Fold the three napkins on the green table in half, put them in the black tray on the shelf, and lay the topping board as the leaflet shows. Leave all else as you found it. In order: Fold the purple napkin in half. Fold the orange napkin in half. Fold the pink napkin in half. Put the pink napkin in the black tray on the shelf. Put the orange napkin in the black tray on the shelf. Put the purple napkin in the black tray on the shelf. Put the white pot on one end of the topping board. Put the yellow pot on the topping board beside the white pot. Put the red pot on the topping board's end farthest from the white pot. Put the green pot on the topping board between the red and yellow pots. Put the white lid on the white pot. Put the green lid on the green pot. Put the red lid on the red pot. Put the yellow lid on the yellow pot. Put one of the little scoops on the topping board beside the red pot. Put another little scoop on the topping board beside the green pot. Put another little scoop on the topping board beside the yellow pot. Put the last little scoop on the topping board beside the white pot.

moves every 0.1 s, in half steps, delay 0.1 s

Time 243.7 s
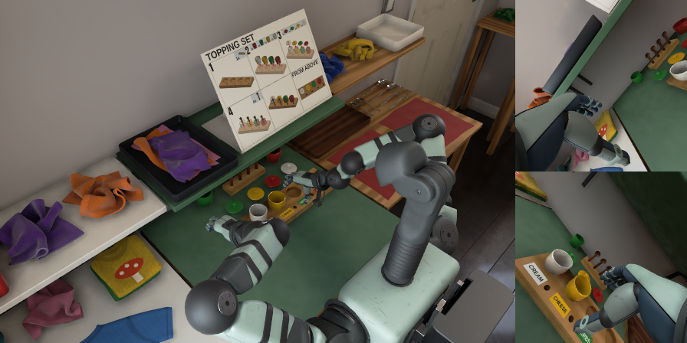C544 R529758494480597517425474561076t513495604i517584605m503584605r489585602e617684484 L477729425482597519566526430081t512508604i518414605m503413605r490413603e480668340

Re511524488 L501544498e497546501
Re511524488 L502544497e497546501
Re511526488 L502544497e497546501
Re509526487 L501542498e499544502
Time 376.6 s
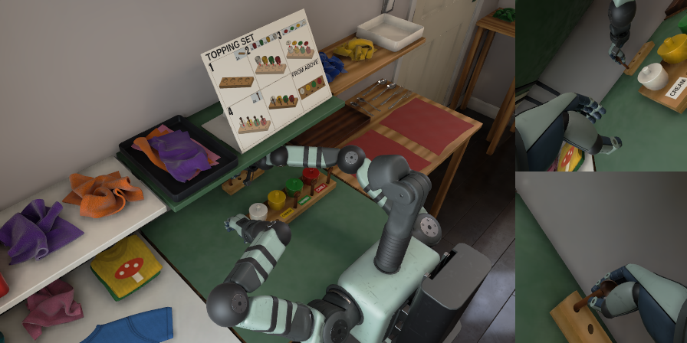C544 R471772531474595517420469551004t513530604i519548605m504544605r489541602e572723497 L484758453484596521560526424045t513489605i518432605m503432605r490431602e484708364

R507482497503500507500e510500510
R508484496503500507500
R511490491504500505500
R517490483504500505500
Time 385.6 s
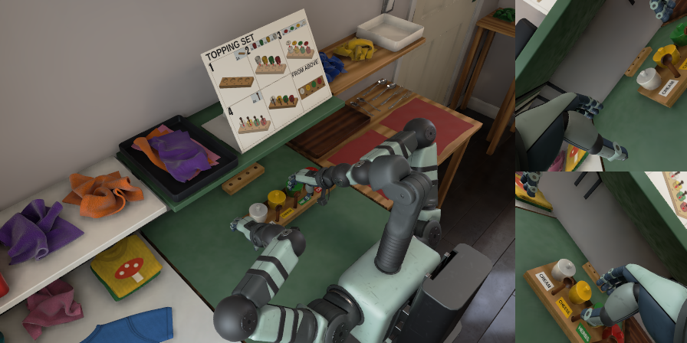C544 R532748486480597515423475559045t512511605i518568605m503568605r489568602e616694492 L491750443484596521560526424073t513503605i518418606m503418605r489418602e488706355

R560490500t500496500i500504500m500504500r500504500 L508490488t500505499i500496499m500495500r500495500
R557492498t500493500i500507500m500506500r500506500 L508492491t500505499i500496499m500494500r500494500
R537496499t500490500i500510500m500510500r500510500 L506494495
Rt500489500i500511500m500511500r500511500
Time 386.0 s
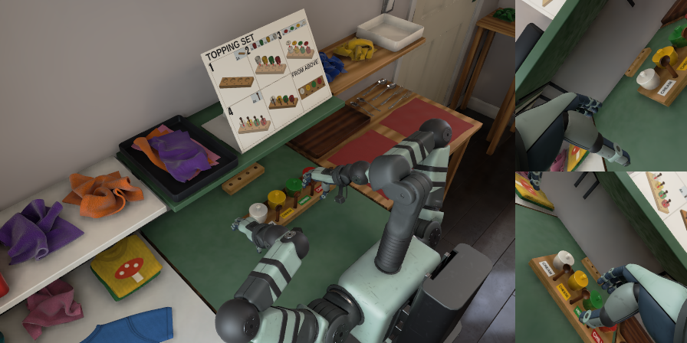C544 R544747486480597515423475558056t512505605i518574606m503573605r489574602e628696494 L492748441484596521560526424081t513509604i518412605m503412606r489411603e489706353

Rt500489499i500508500m500511500r500511500
Rt501490498i500508499m500511499r501508500
Ri500507499m500508500r500506500
Rm500504500r500504500
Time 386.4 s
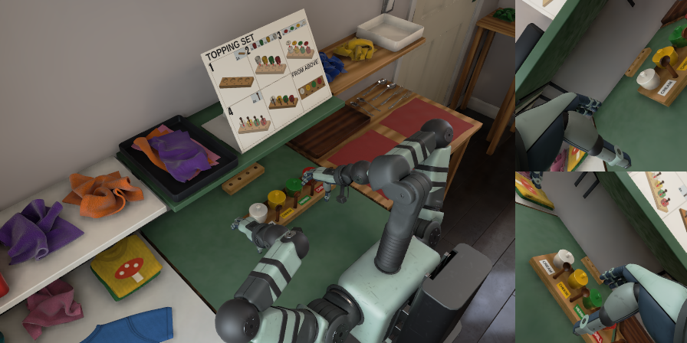C544 R544747486481597515423476558081t513492604i518586605m503587605r490587602e630696494 L492748441484597521560526424081t512510603i518411604m503410606r489410602e489706353

R503498499
Rt500499500 L504498501
hold
hold
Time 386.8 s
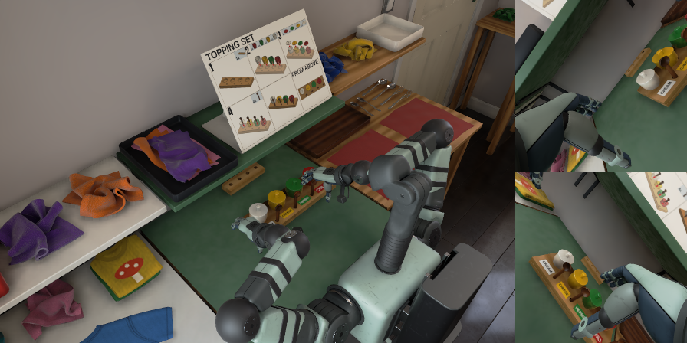C544 R544747486481597515423476558081t513489603i518588605m503590605r489590602e630696494 L492748441484596521560526424081t512510603i518411604m503410606r489410602e489705353

hold
hold
hold
hold
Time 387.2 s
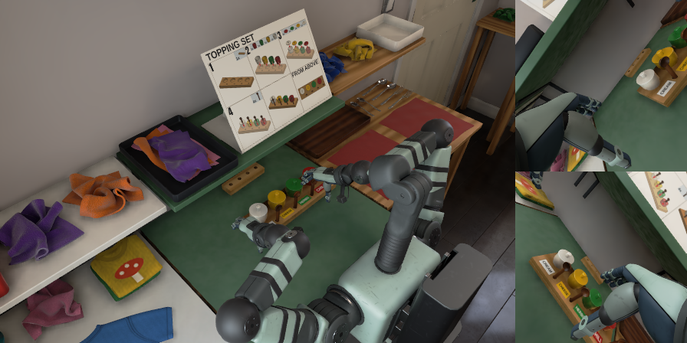C544 R544747486481597515423476558081t513489603i518588605m503590605r489590602e630696494 L492748441484596521560526424081t512510603i518411604m503410606r489410602e489705353

hold
hold
hold
hold
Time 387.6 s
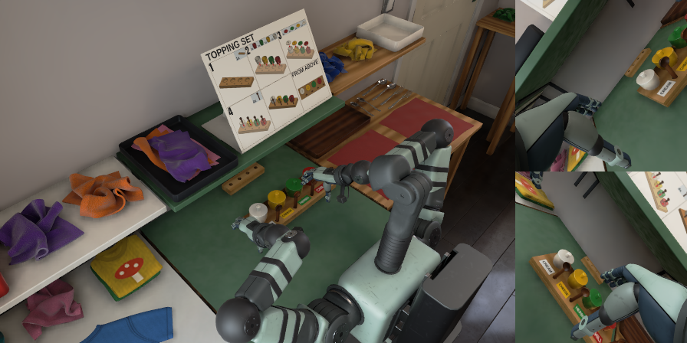C544 R544747486481597515423476558081t513489603i518588605m503590605r489590602e630696494 L492748441484596521560526424081t512510603i518411604m503410606r489410602e489705353

done
